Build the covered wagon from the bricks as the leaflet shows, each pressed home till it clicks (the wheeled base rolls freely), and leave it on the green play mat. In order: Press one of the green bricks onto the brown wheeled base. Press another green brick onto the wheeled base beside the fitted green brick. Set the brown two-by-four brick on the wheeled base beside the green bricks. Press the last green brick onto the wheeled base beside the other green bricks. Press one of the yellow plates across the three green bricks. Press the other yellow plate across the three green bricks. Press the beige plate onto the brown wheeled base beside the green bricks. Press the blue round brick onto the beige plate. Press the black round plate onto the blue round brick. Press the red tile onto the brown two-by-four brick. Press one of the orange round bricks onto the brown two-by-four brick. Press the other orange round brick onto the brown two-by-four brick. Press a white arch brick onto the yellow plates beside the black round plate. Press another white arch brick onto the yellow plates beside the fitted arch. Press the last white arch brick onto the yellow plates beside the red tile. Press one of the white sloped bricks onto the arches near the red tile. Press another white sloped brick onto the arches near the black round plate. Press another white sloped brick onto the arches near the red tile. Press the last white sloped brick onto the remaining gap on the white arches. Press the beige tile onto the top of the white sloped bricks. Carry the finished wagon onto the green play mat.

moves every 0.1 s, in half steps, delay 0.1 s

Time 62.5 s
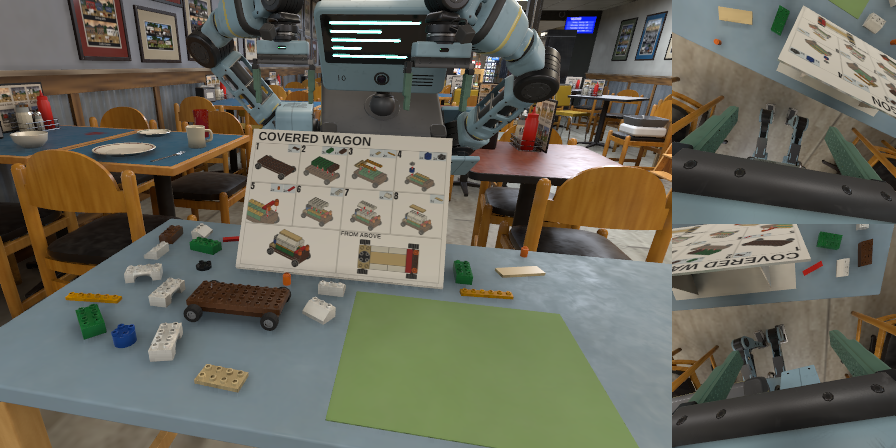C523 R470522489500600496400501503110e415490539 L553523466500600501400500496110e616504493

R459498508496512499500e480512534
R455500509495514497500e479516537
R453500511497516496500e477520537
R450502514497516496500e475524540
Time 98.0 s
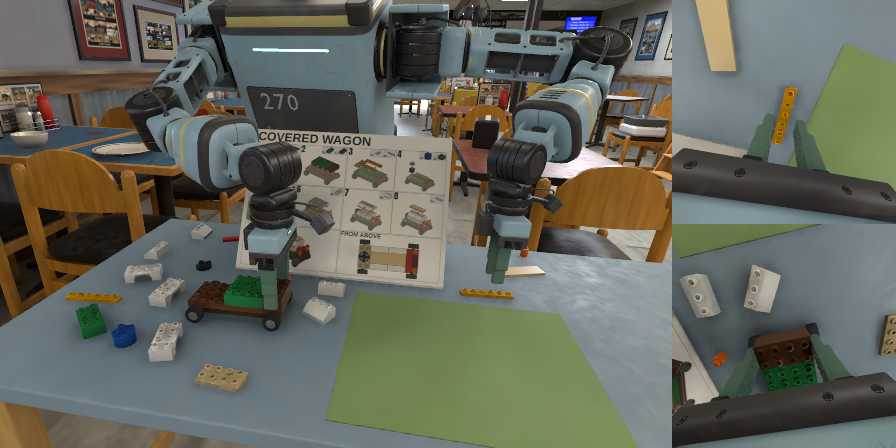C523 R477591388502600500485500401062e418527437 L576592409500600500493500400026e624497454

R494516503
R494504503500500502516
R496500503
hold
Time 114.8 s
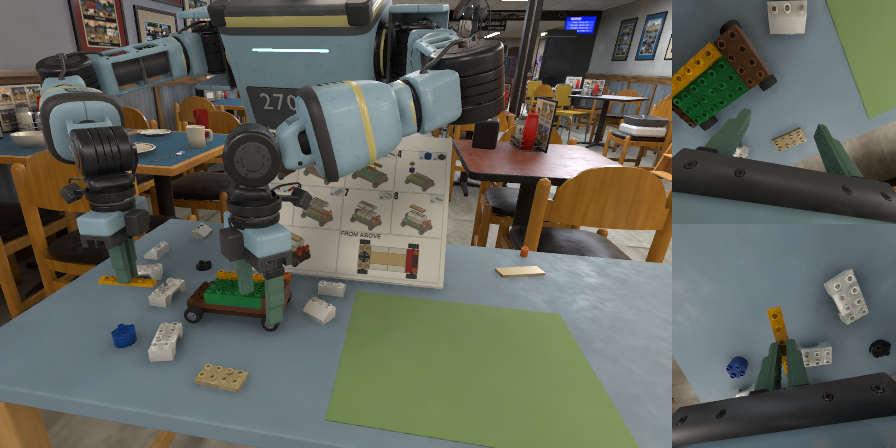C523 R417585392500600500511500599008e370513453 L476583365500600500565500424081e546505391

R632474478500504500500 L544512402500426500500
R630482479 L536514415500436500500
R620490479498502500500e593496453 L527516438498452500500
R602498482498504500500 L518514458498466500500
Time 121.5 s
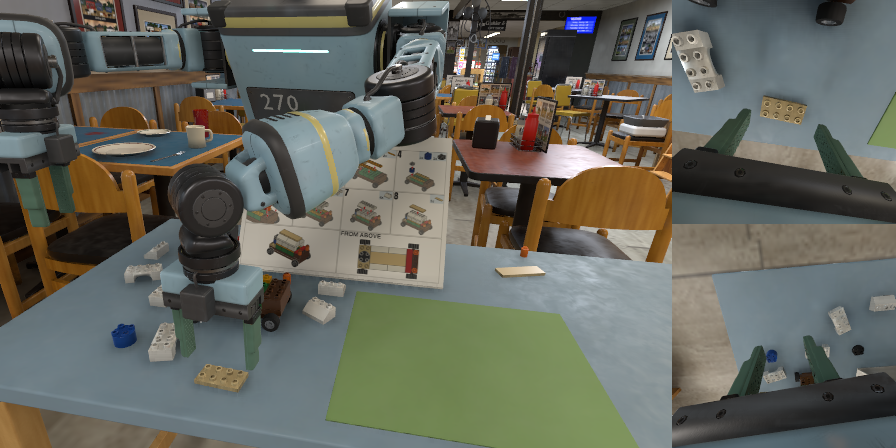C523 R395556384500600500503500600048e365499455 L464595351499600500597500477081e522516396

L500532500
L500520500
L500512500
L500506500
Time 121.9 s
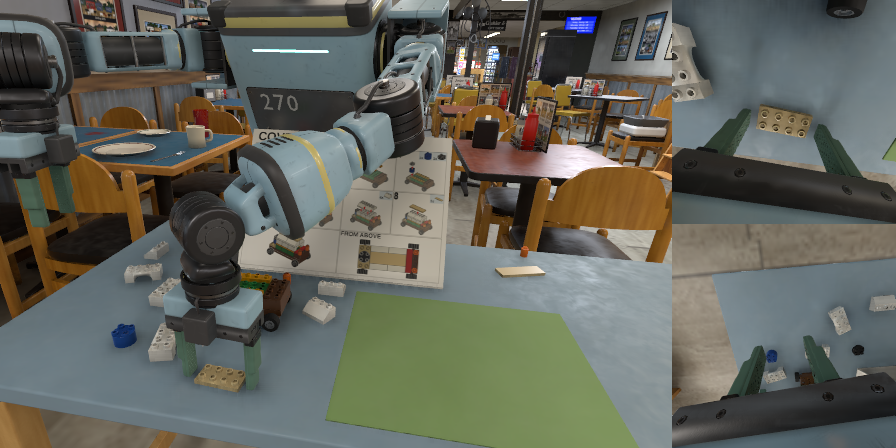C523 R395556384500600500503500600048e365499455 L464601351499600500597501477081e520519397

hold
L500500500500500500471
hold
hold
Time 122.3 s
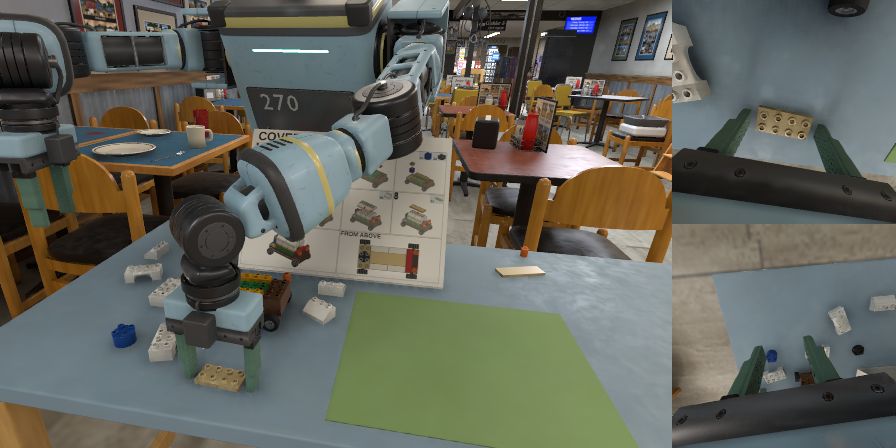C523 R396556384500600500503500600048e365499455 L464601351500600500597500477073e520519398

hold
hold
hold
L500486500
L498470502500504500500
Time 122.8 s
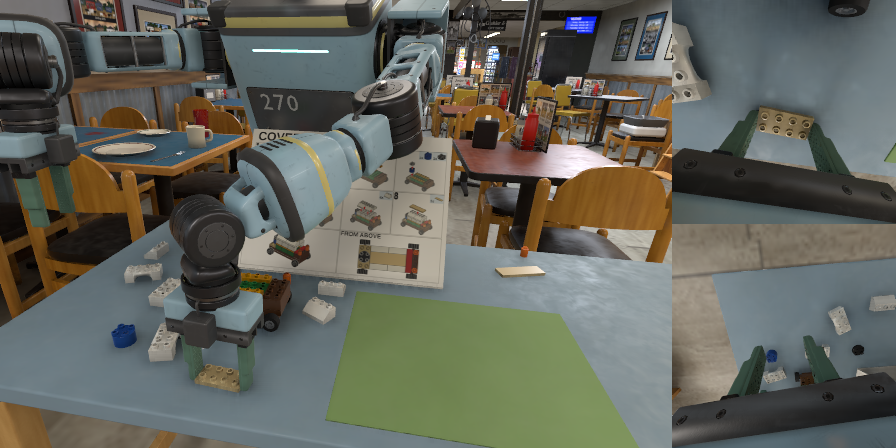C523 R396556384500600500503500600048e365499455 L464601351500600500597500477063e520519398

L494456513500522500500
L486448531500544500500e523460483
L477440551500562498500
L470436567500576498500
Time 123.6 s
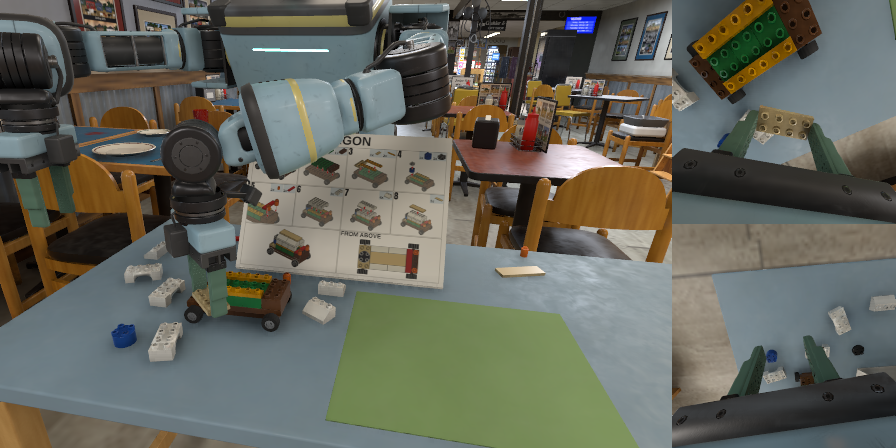C523 R396556384500600500503500600048e365498455 L456581371500600500555500416063e527506393

L460504587500574500500
L465514572500562500500
L476518556502548500500
L483516538500534500500
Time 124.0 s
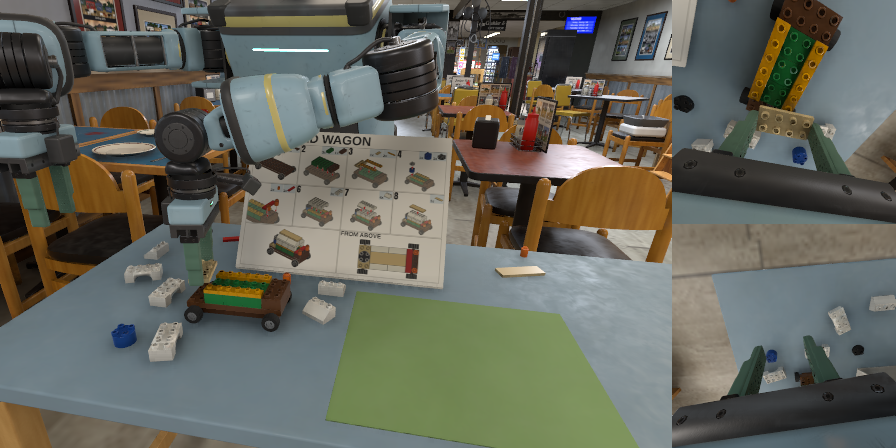C523 R395556384500600500503500600048e365498455 L447582391500600500499500400063e521506394

L492510520500518500500
hold
hold
L500500498500500500500
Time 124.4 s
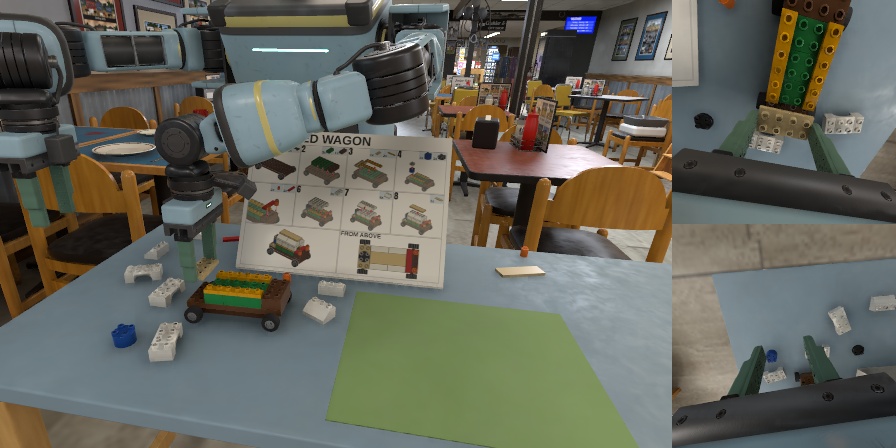C523 R396556384500600500503500600048e365498455 L445583395500600500487500401063e520507395

hold
hold
L498510498
L495522497
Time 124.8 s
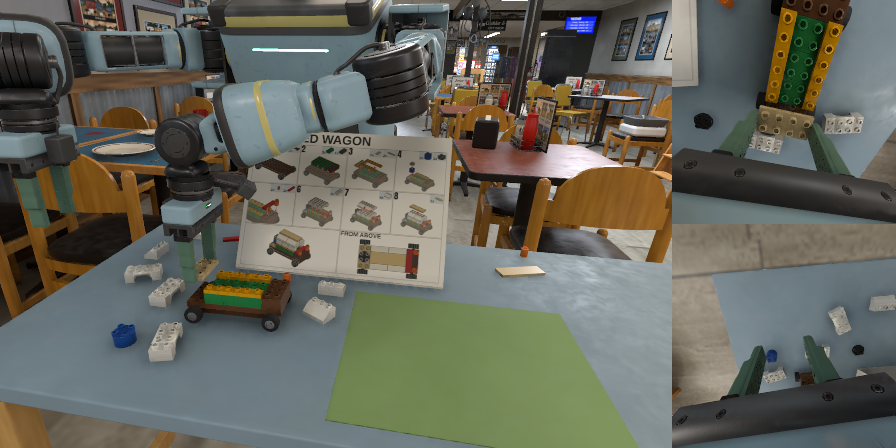C523 R396556384500600500503500600048e365498455 L445583394500600500487500401063e520507395

L498532498
L502534498
L504528499
L504518499
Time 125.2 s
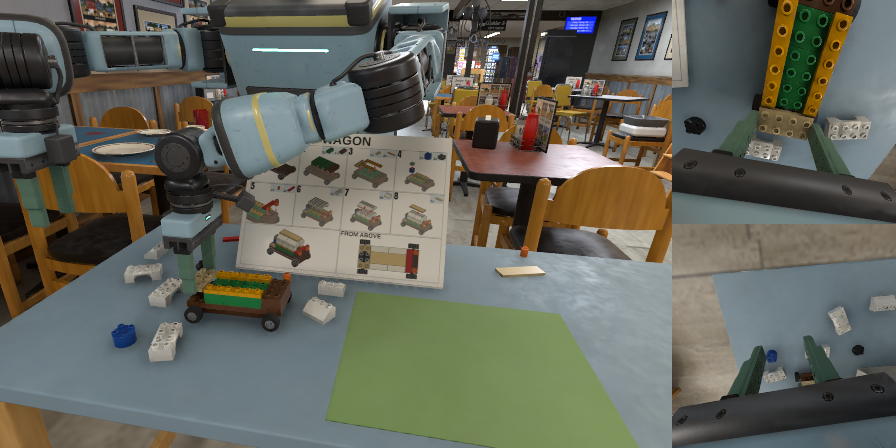C523 R395556384500600500504500600048e365498455 L445590394500600500487500401063e519511396

L502512500
L502508500
L500504498
hold
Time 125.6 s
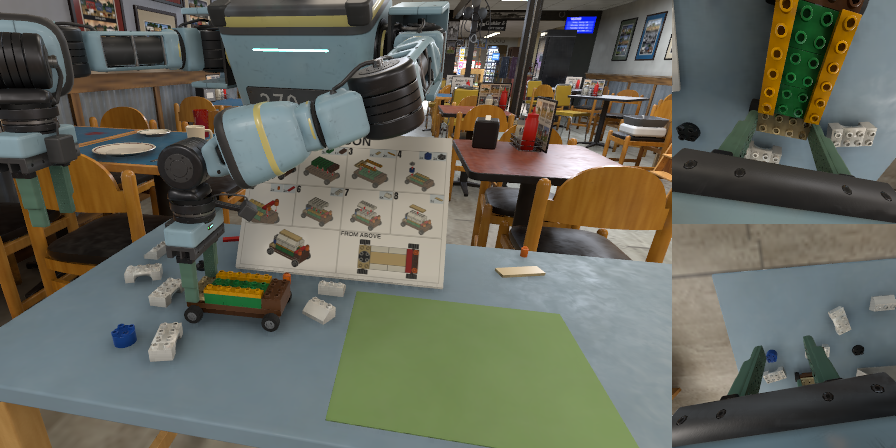C523 R395556384500600500503500600048e365498455 L445592394500600500487500401063e519512396

L499502496
hold
hold
L502504500
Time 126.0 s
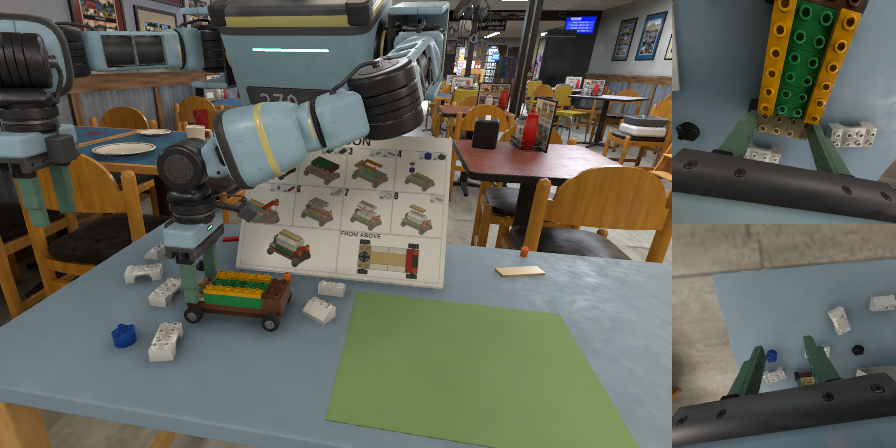C523 R396556384500600500504500600048e365498455 L445592394500600500487500401063e519512396

L500510500
L500516500
L502526500
L502534500
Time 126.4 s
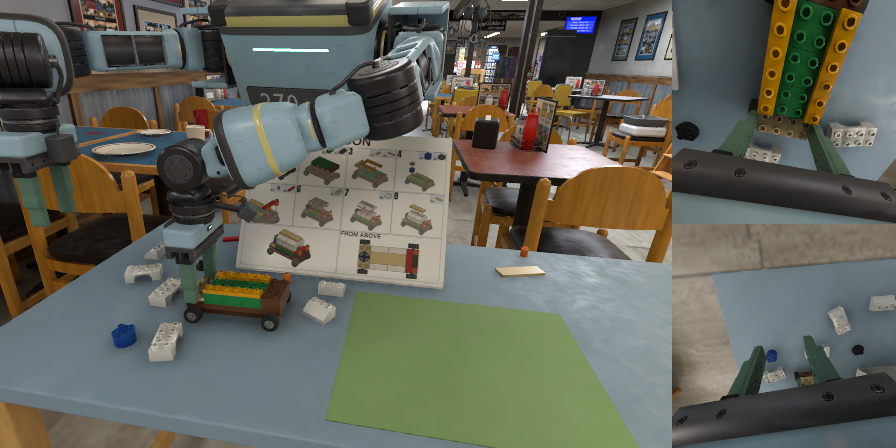C523 R396556385500600500503500600048e365498455 L445593394499600500487500401063e518513396

L504532499
hold
hold
hold
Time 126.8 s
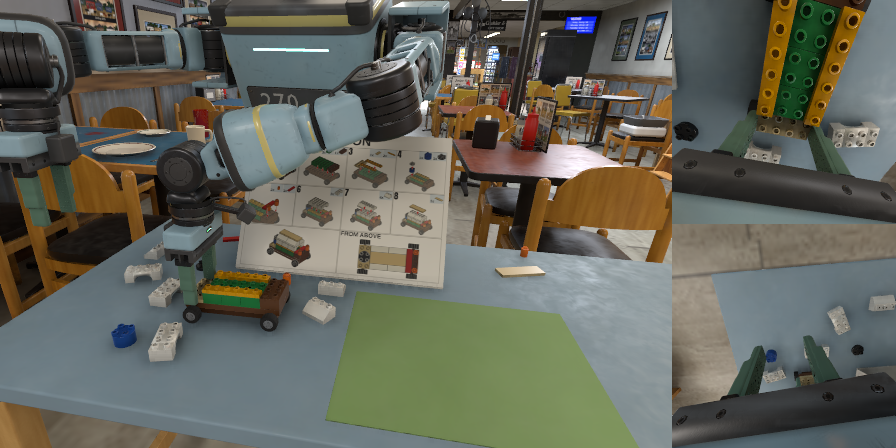C523 R396556385500600500503500600048e365499455 L445593394499600500487500401063e518513397

L506516499
L506504499500500500516
L502502500
hold
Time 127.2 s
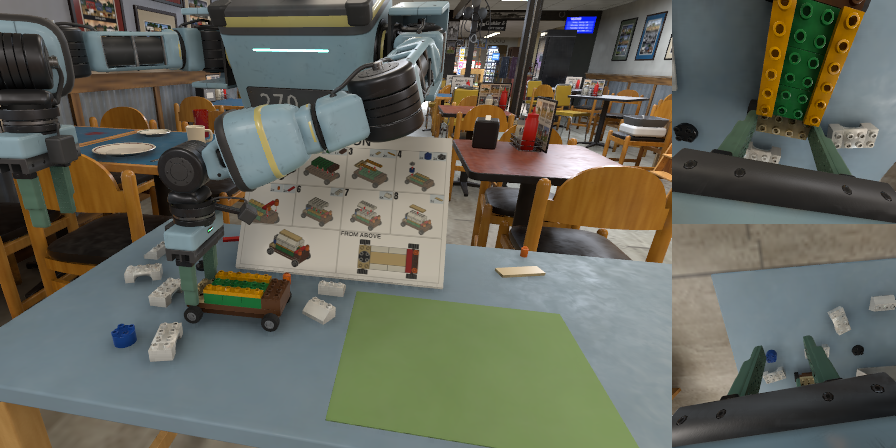C523 R396556384500600500503500600048e365499455 L445593393499600500487500401071e519513396

hold
L500494500
L500482500
L500468500
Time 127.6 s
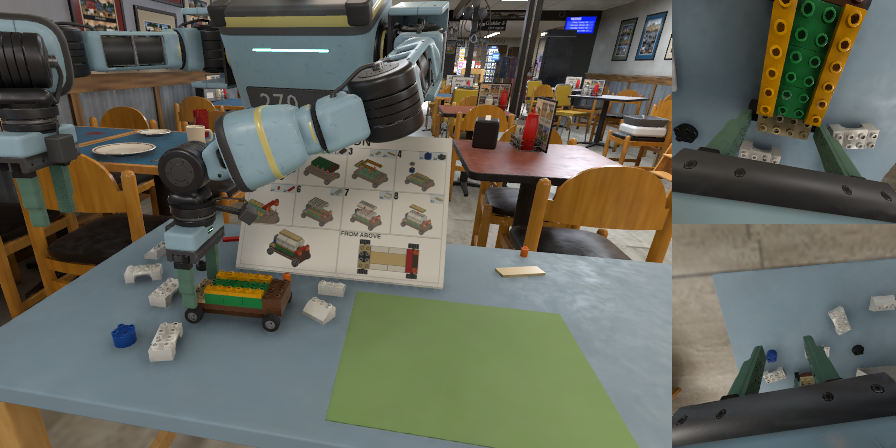C523 R396556384500600500503500600048e365498455 L445593394499600500487500401079e519512396

L502456500
R504502499 L505448503500504498470
R520510488 L513442516500526498500
R540524476 L529438533500554500500e532452486
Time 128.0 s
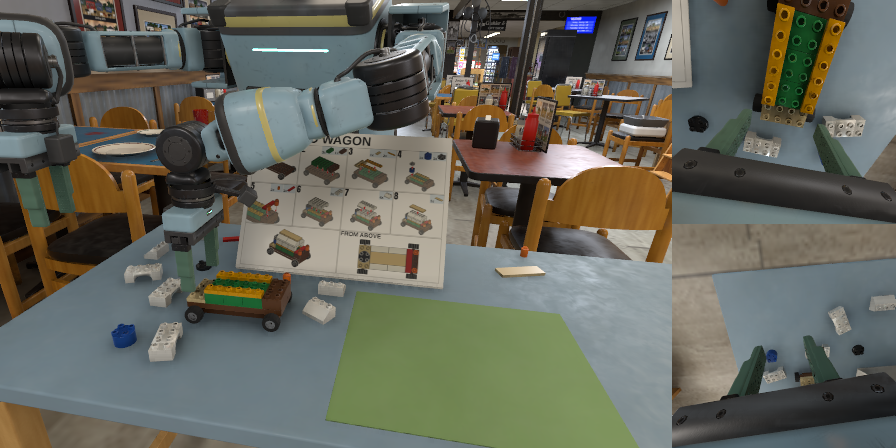C523 R396556384500600500504500600048e366499454 L446583394500600500483500401068e522506394

R563548465 L548428550500578500500
R575570459 L561418563500594498500
R574586459 L569420574500600498500
R566590461 L572426578500600498500
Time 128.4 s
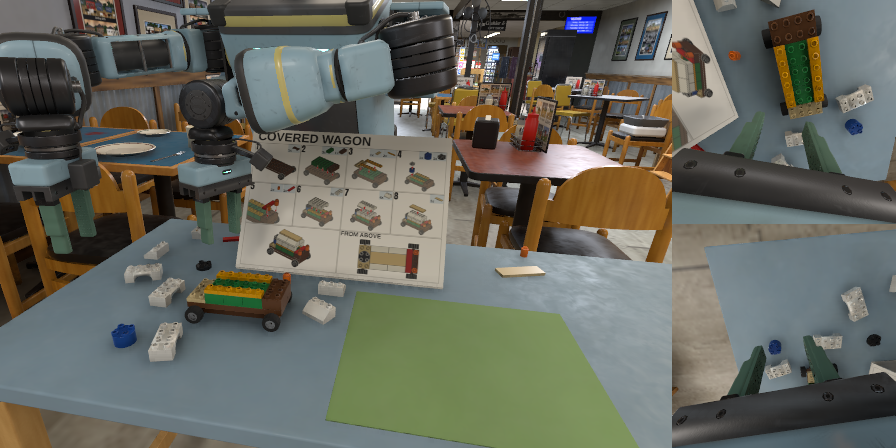C523 R408565377500600500503500600048e375503447 L455569403499600500438499422049e530497392

R557588467 L570444576502592498500
R544580473 L564464569502580498500
R529562482498502500500 L551484553502562498500e527484501
R518544488 L536498538500544500500e518490500
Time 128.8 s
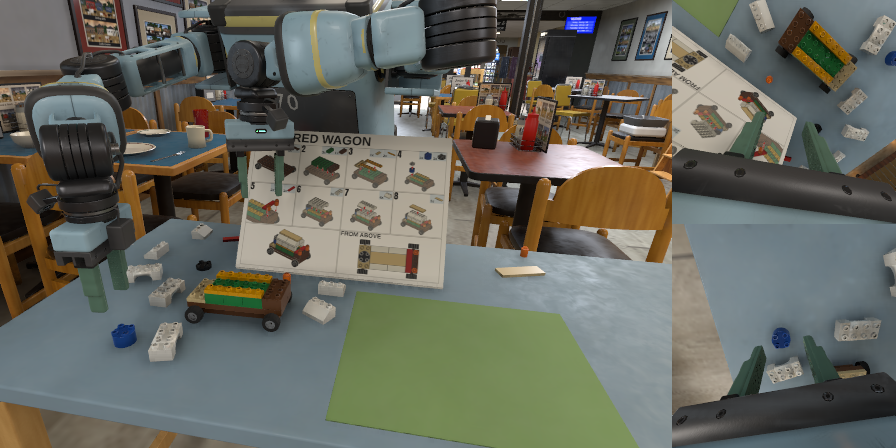C523 R420584370500600501504499600048e391513440 L470556419500600500403499478049e541489391

R509524494 L518504521500522500500
L506504509
hold
L500502500502500500500
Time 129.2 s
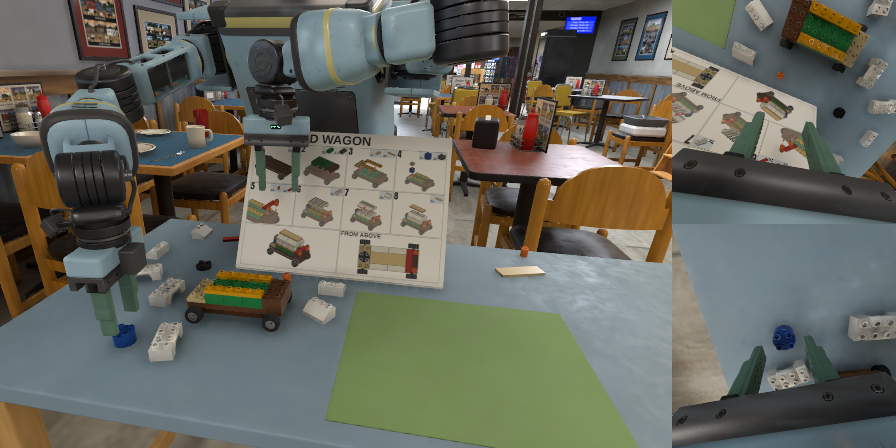C523 R422590369500600500505500600048e396517438 L475556424499600499400499498049e543488391

hold
L500500500
hold
hold
L498500500
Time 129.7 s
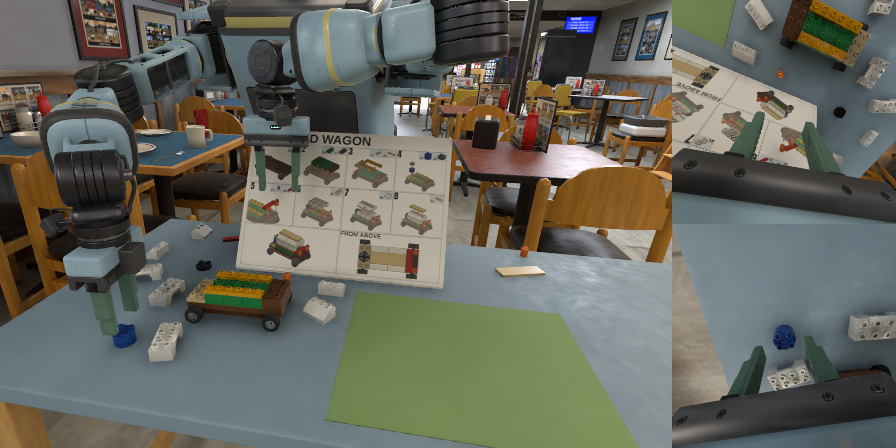C523 R422590369500600500505500600048e396517438 L475556424500600500400500498049e544488391

hold
hold
hold
R500516500500504500500
R498530500500508500500
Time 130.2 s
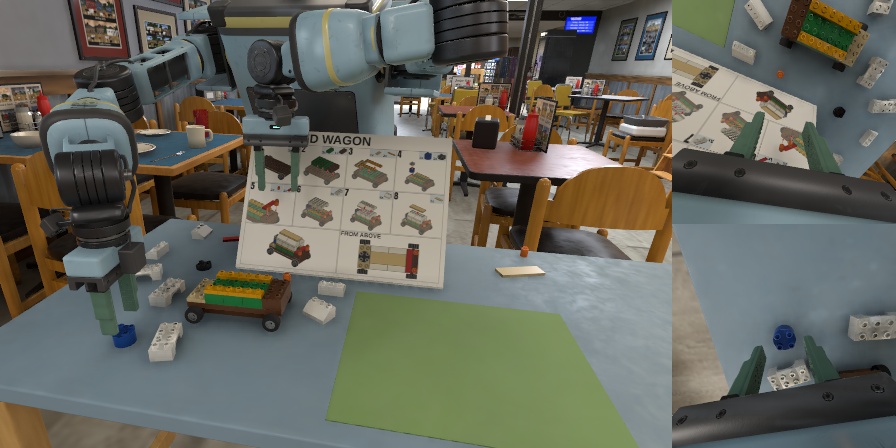C523 R422590369500600500505500600048e396517438 L474556424500600500400500498049e543488391

R500534500500506500500
R498528500
R500520500
R500510500
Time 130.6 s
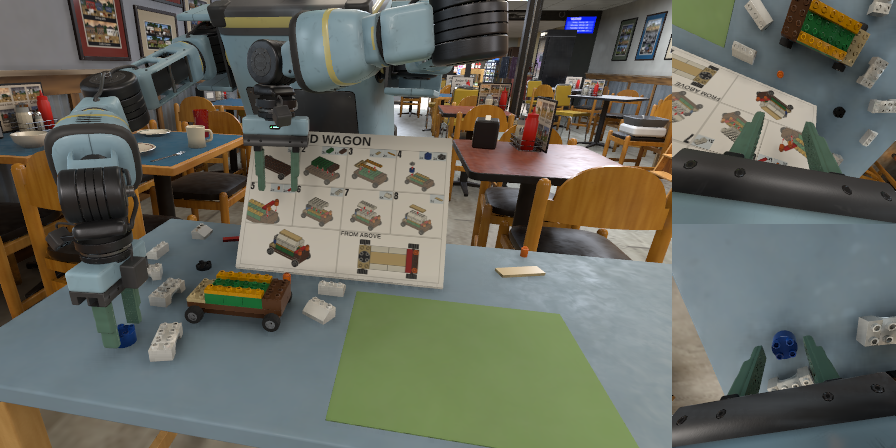C523 R422597369500600500509500600048e399520439 L475556424500600500400500498049e543488391

R500504500
hold
R500502500500500500471
hold
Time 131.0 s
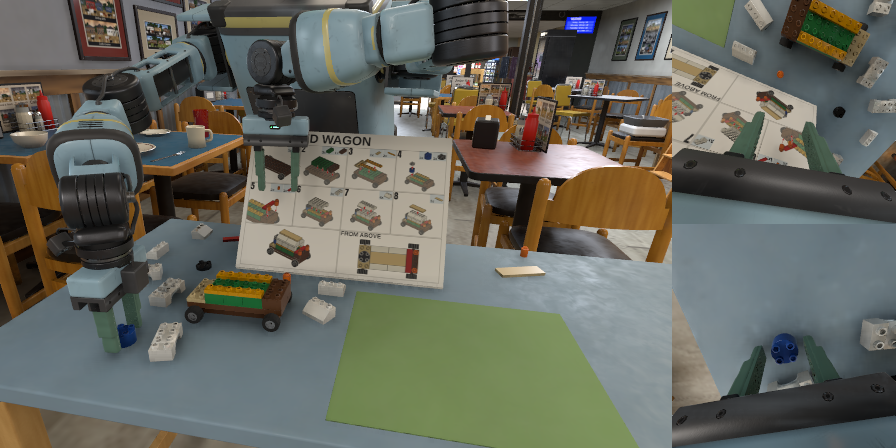C523 R422598369500600500508500600048e399521439 L474556424500600500400500498049e543488391

hold
hold
hold
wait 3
R500484500
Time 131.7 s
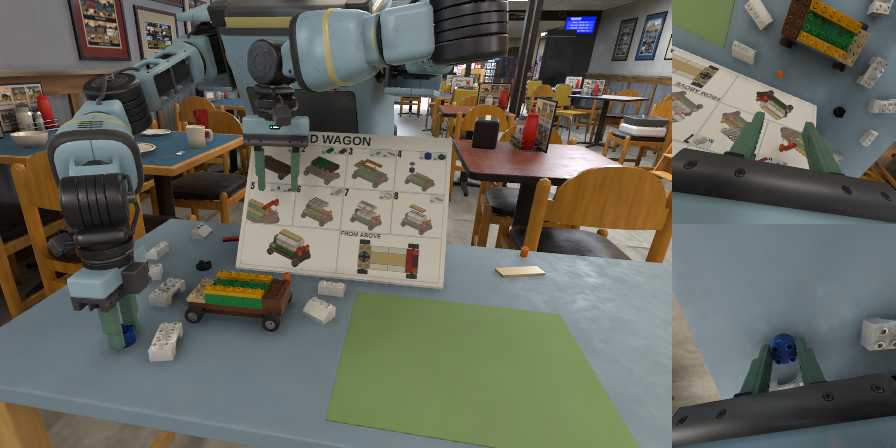C523 R422598369500600500508500600030e399521439 L475556424500600500400500498049e543488391

R502470502
R516456517500502500500
R536450538500504500500
R555442561500506500500e455464509
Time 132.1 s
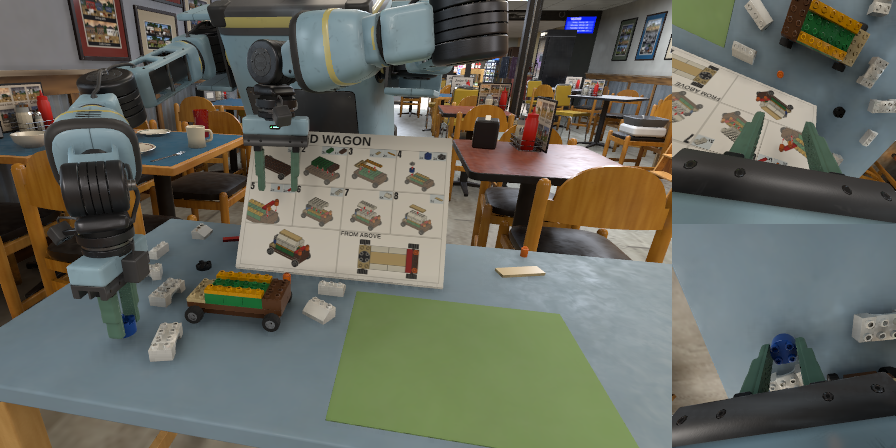C523 R424592370500600500509500600030e395518439 L475556424500600500400500498049e543488391

R570438576502506500500e461464508
R572452578502506500500
R565474571
R551490553502504500500
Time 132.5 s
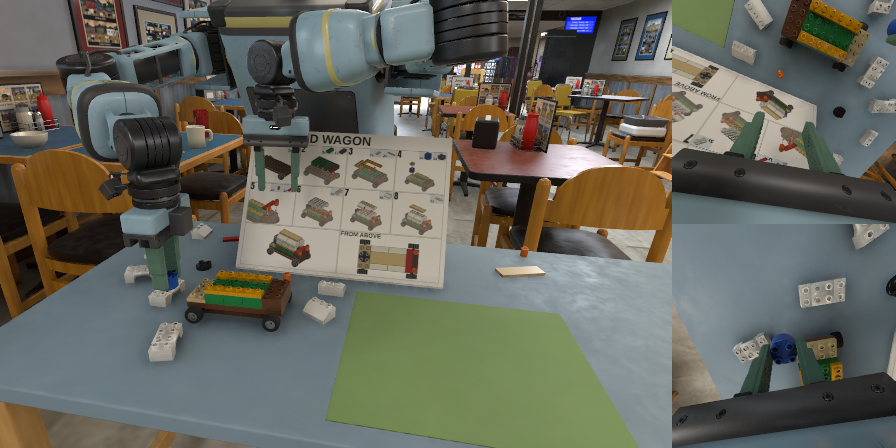C523 R439580386500600499513501599030e387511441 L475556424500600500400500498049e543488391

R536506538
R520508520
hold
hold
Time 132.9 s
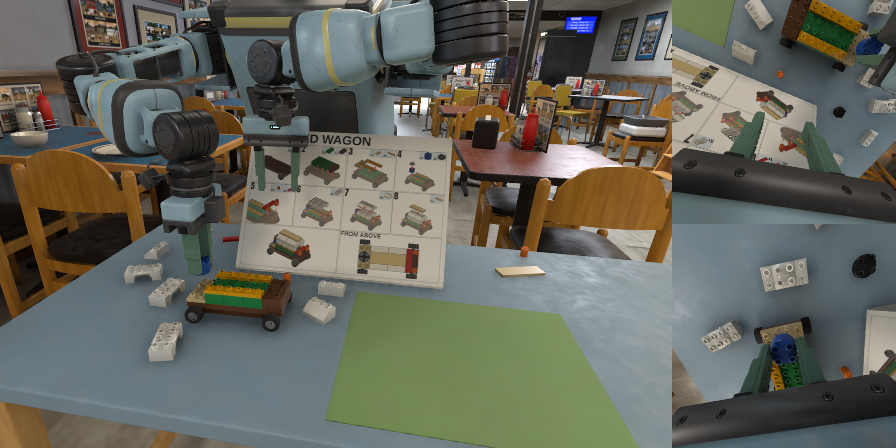C523 R445580393500600500515500599030e387512441 L475556424500600500400500498049e543488391

R500500500
R500502500
R500510498
R497518496500498500500
R499520496
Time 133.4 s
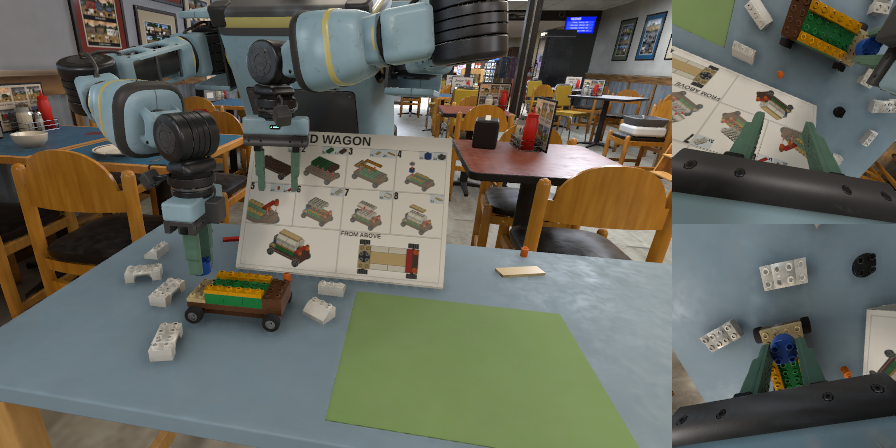C523 R445581393500600500515500599030e387512441 L475556424500600500400500498049e543488391

R500518498
R502514500
R504510499
R506510499
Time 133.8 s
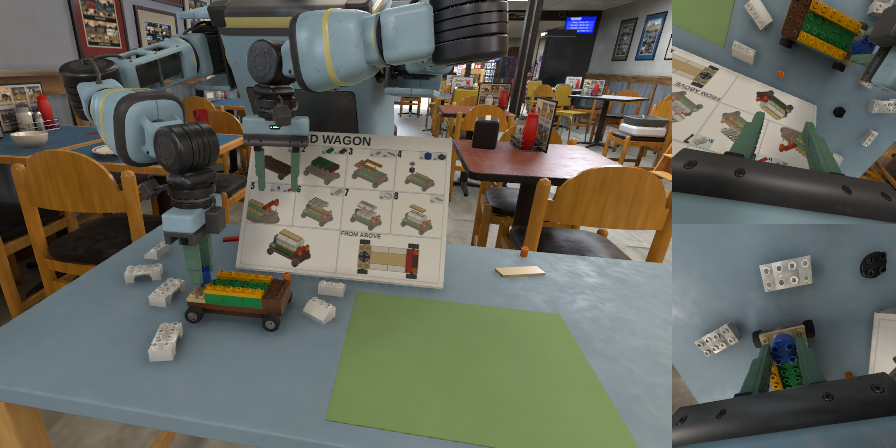C523 R445585392500600500514500599030e389515441 L475556424500600500400500498049e543488391

R504512499
R502510500
R500508500
hold
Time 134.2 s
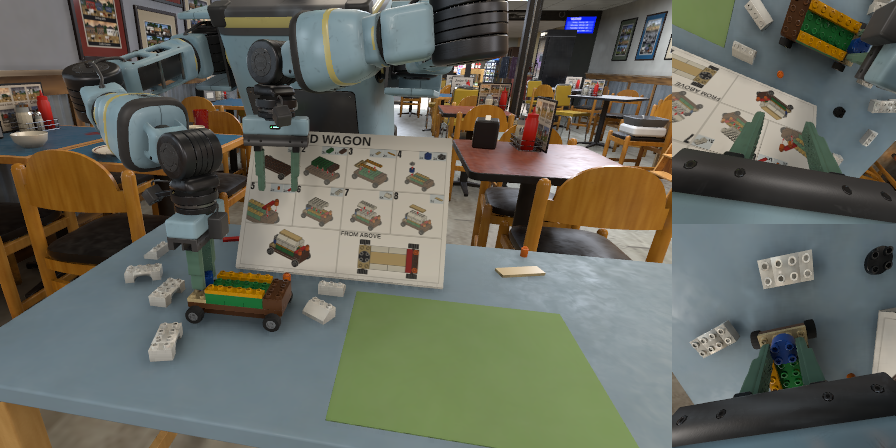C523 R446587392500600500514500599030e389516441 L475556424500600500400500498049e543488391

R500502498
R499502496
R499502496
hold
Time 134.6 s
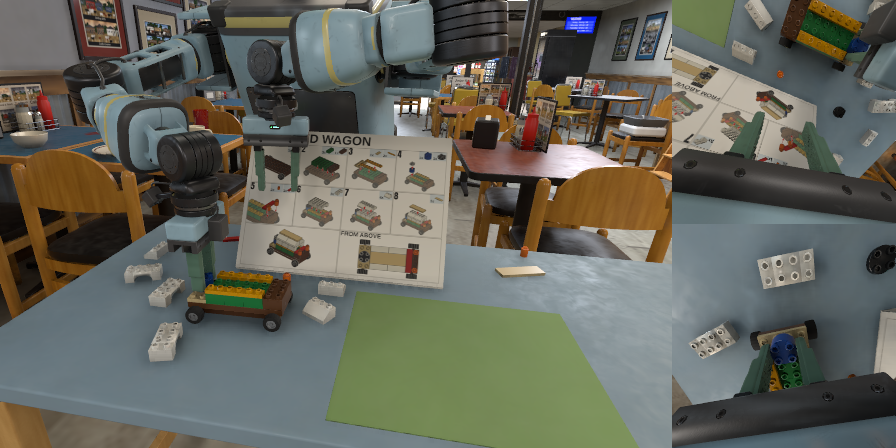C523 R446587392500600500514500599030e390516441 L475556424500600500400500498049e543488391

R500502500
R500508500
R498514500
R498518500
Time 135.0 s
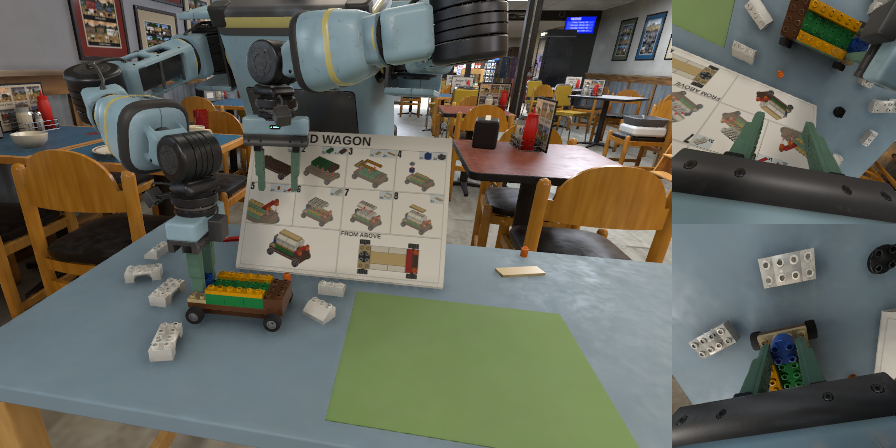C523 R446588391500600500514500599030e390516441 L475556424500600500400500498049e543488391

R498522500500500500500
hold
hold
hold
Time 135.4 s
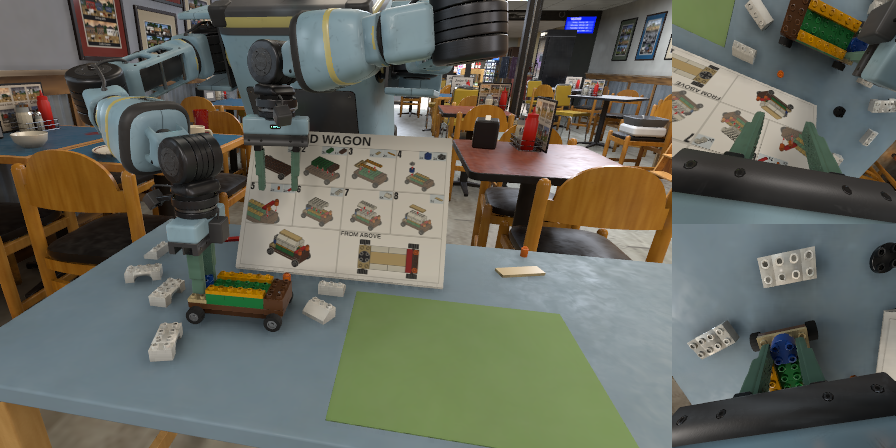C523 R446588391500600499514501599030e390516441 L475556425500600500400500498049e543488391

R496510501
R496502501500500500517
hold
hold
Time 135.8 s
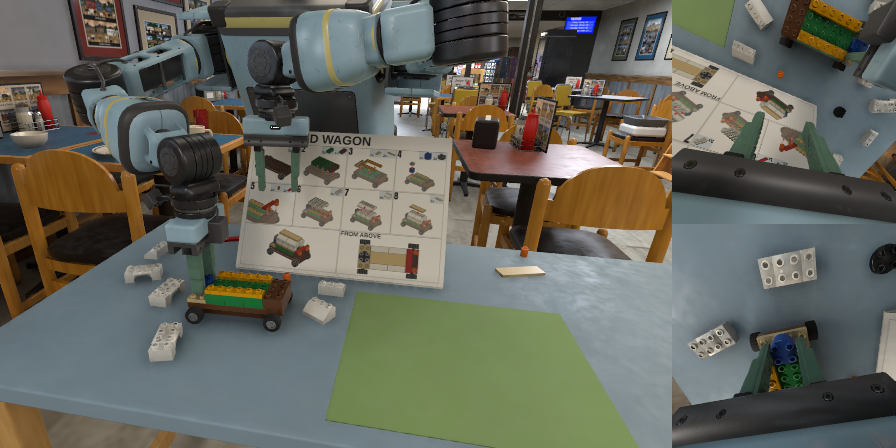C523 R446588392500600500514500599035e389516441 L475556424500600500400500498049e543488391

hold
R502496502
R500488500
R500478500
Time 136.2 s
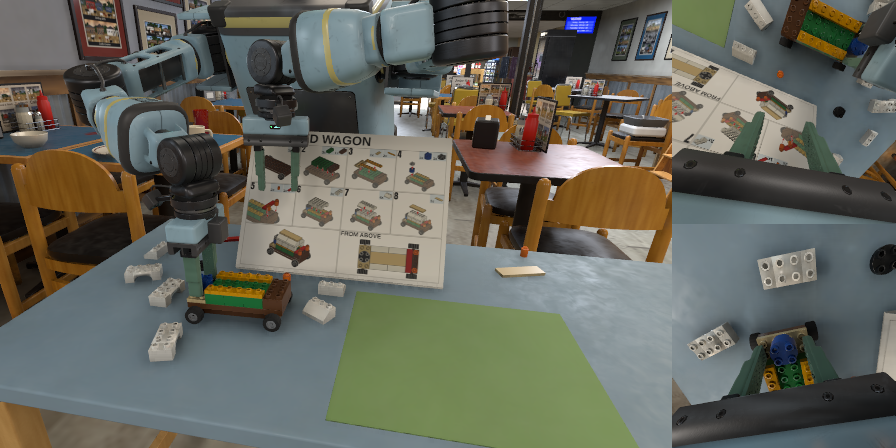C523 R446588392500600500514500599047e389516441 L475556424500600500400500498049e543488391

R500470500
R497466505500496500534
R476476525500480500500
R455490550502460500500
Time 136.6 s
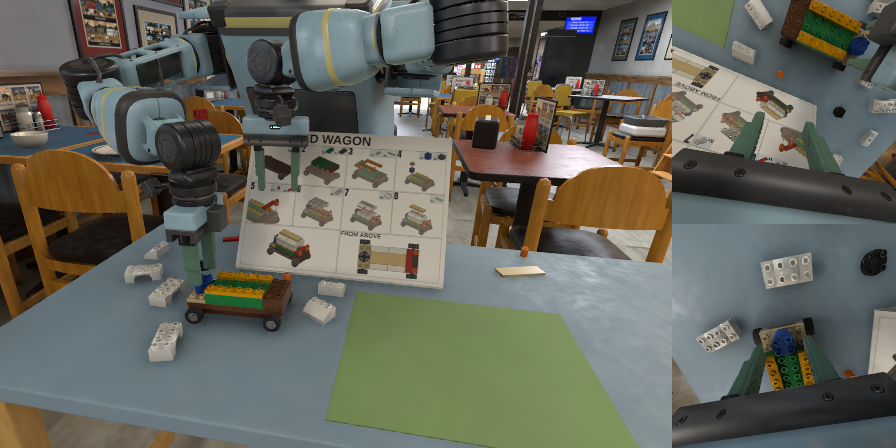C523 R445582393500600499511501599062e385513442 L475556424500600500400500498049e543488391

R429498575502440500500
R416498590502426500500
R411500597502422500500
R411502599502422500500 L496500501
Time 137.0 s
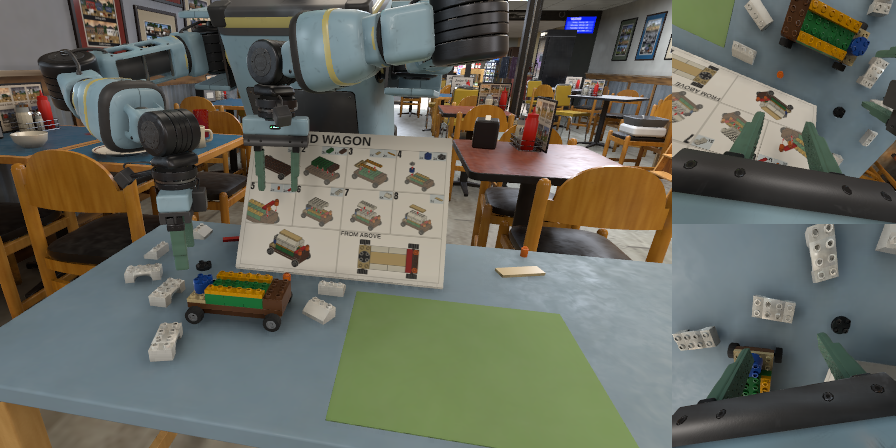C523 R432581406500600499472500596081e371510451 L474556424499600500400500498049e543488391

R411506599502422500500e418476591 L478506504
R409508599502420500500e424474600 L454514507
R409510597500420500500e432478609 L429532510
R413514595502422500500e439482616 L412550511
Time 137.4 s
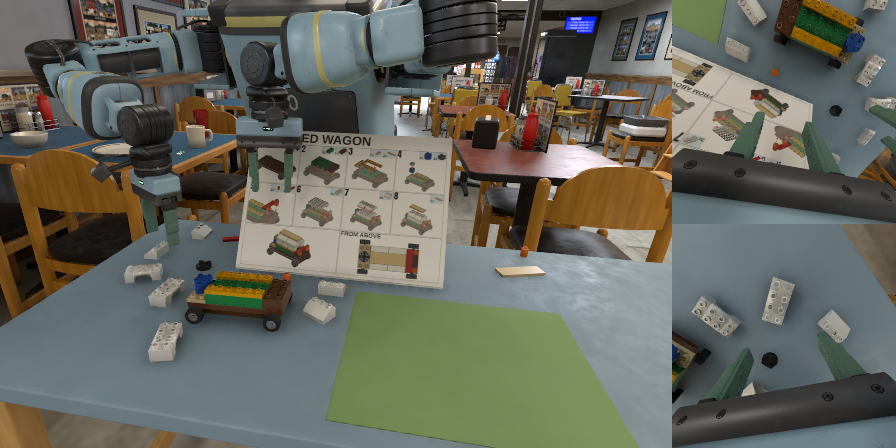C523 R413582428500600499423500564081e353506471 L470557425499600500400500498049e538489391

R423514584502430500500e456486608 L409564512
R435516574500440500500e468488598 L412570511
R450518557500454500500 L418576510
R465514538502466500500 L422580509500502500500
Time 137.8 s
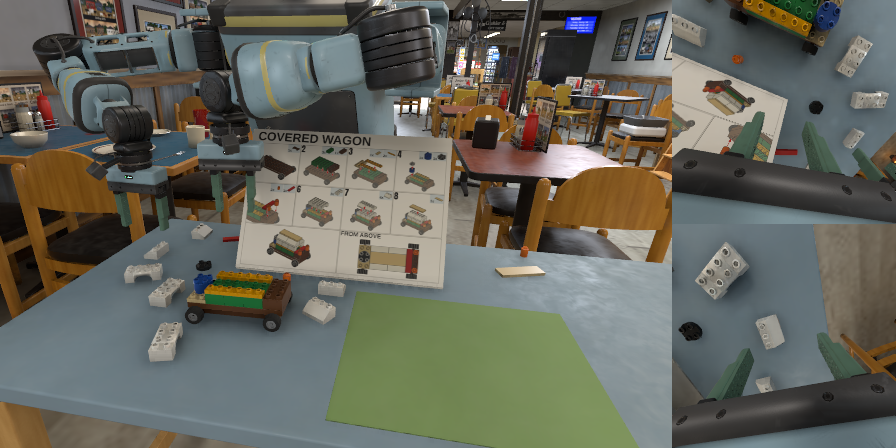C523 R396585446500600499402500518081e343502495 L451570428500600500400500498049e519497394

R481508518502482500500 L434576507
L448570504
L464554503
L476538503
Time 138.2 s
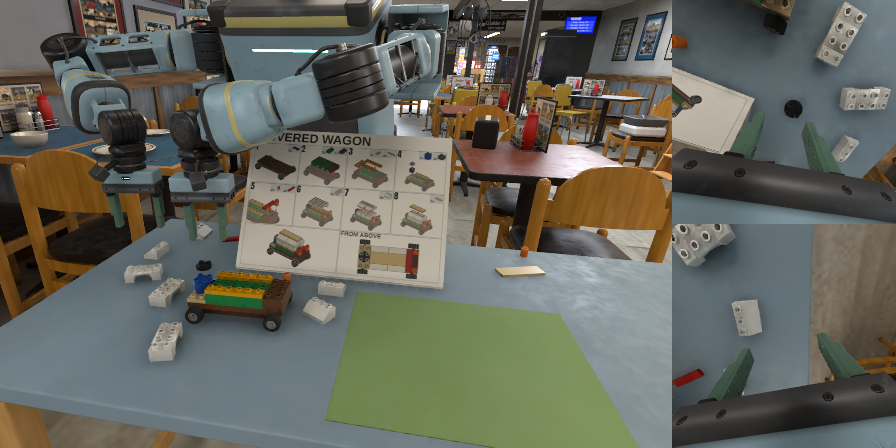C523 R391587451500600500400500502081e342502502 L436588430501600501400501499049e503510402

L488522502
hold
hold
hold
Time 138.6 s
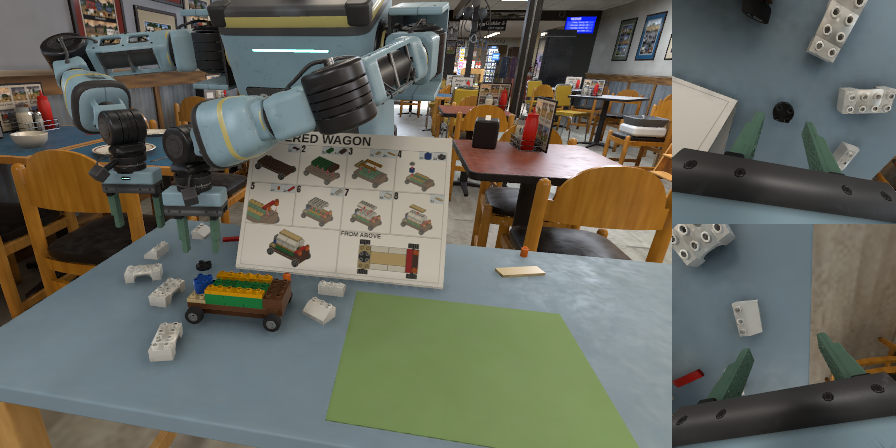C523 R391587451500600500400500502081e342502502 L433592430500600500400500499049e502512404

hold
L500524498500512500500
L502546498500520500500
L502544500500514500500
L502528500
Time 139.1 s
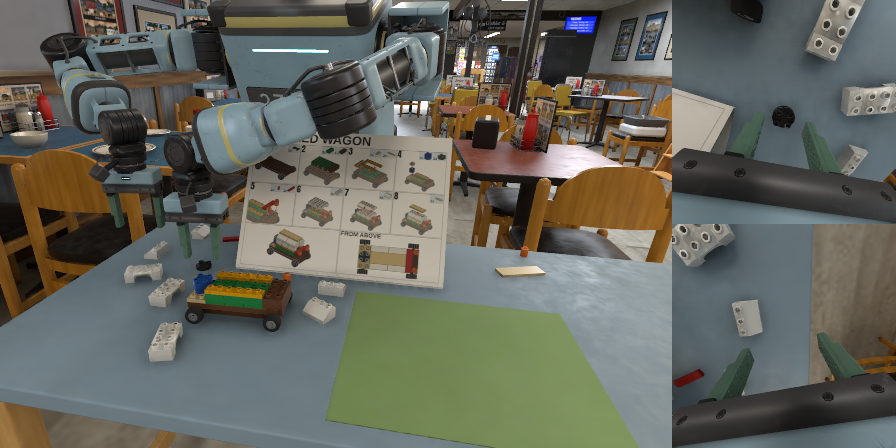C523 R391587451500600500400500502081e342502502 L434598430500600500400500508049e502516405

L500516500
L500510500
L500506500
hold
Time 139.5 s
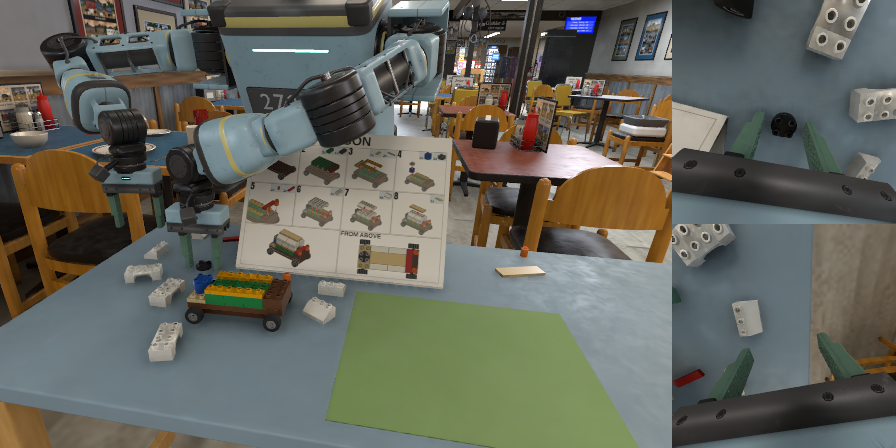C523 R391587451500600500400500502081e342502502 L434601430500600500400500508049e501517405

L500500500500502500471
hold
hold
hold
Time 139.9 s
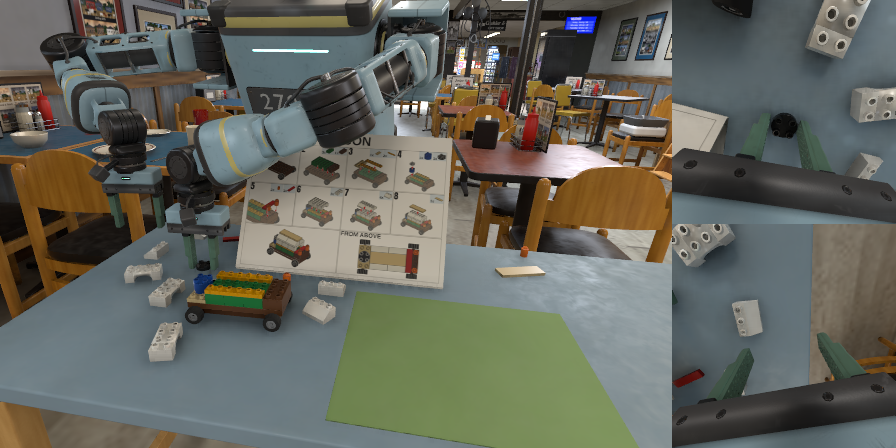C523 R391587451500600500400500502081e342502502 L434601430500600500400500509031e501517405

hold
hold
L500486500
L501472496
L506462480
